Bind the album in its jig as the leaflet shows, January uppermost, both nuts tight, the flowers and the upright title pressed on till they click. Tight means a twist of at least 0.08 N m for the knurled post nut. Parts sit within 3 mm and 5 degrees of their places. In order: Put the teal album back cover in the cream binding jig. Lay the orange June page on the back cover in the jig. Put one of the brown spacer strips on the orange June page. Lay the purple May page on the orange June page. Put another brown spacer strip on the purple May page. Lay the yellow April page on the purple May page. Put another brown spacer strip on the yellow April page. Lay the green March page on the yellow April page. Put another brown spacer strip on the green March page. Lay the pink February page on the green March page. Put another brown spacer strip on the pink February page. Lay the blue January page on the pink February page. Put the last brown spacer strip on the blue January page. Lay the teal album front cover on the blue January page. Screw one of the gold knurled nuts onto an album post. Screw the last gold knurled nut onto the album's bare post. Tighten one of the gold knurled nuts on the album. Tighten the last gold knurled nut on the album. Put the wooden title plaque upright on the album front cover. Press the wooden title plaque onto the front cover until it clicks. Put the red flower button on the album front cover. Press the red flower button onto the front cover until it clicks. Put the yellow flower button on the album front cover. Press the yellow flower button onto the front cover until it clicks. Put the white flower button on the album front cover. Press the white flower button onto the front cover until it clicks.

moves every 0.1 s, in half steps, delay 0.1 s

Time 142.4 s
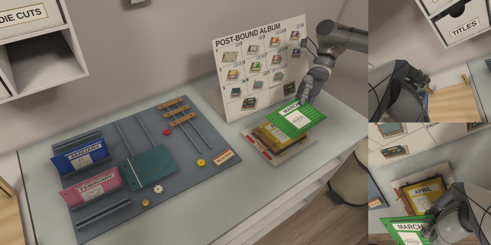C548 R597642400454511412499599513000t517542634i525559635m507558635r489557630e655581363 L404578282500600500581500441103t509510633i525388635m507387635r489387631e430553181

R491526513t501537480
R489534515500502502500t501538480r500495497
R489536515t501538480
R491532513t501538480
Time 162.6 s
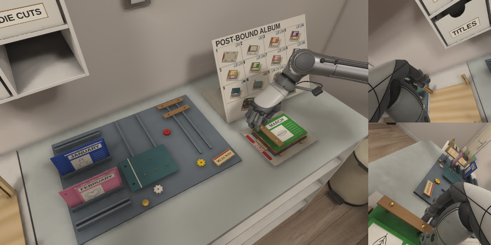C548 R566659392496600501414497448016t516533634i526565636m506566636r488559631e657592356 L404578282500600500581500441103t509510633i525388635m507387635r489387631e430553181

Rt499508498
Rt499508498
Rt499508498
R502500498t499508498
R502504498t499508498
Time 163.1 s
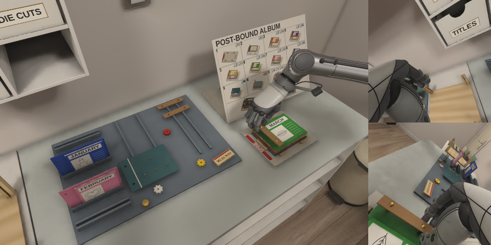C548 R566659392496600501414497448016t516533634i526565636m506566636r488559631e656592356 L404578282500600500581500441103t509510633i525388635m507387635r489387631e430553181

R500508498t499508498
R500510498t499508498
R500508496502502502500t499508498i499496499
R500506496t500506498i499497499m500498499
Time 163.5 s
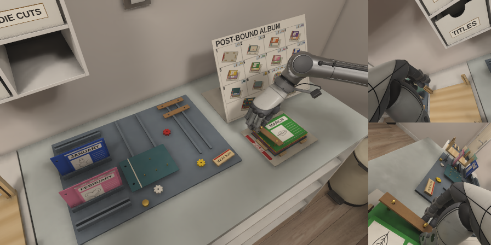C548 R566662392496600502414497449016t516533634i526564636m506566636r488559631e656593356 L404578282500600500581500441103t509510633i525388635m507387635r489387631e430553181

R502502498500500500500t500502500i500499500m500499500
Rt500499500i501500500m500501500
Ri500501500r500501500
Rt500499500m500501500r500502500
